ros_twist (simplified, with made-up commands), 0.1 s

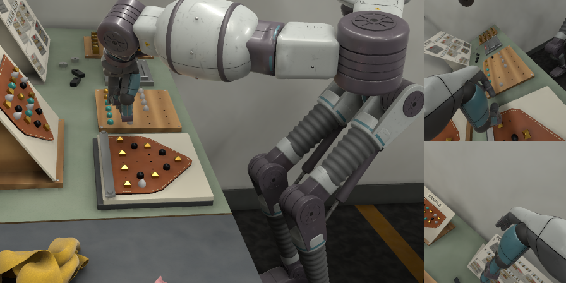R 773 -186 1200, 0 0 -100, 100 0 0, 119, tips 21 -14 152, 30 130 154, 6 130 155. L 681 186 837, 1 5 -100, 10 99 5, 7, tips 24 -38 132, 26 -77 135, 9 -54 87. Camera 1036 1355 1357, -40 -82 -42, -91 41 8

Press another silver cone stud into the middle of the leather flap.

right_twist: {linear: {x: 0.000, y: 0.002, z: 0.000}, angular: {x: 0.00, y: 0.00, z: 0.00}}
right_gripper: {position: 0.119}
right_thumb: {thumb_x: 0.000, thumb_y: 0.000, thumb_z: 0.000}
right_index: {index_x: 0.000, index_y: 0.000, index_z: 0.000}
right_middle: {middle_x: 0.000, middle_y: 0.000, middle_z: 0.000}
left_twist: {linear: {x: -0.082, y: -0.175, z: -0.017}, angular: {x: 0.00, y: 0.00, z: 0.00}}
left_gripper: {position: 0.008}
left_thumb: {thumb_x: 0.000, thumb_y: 0.000, thumb_z: 0.000}
left_index: {index_x: 0.000, index_y: 0.000, index_z: 0.000}
left_middle: {middle_x: 0.000, middle_y: 0.000, middle_z: 0.000}
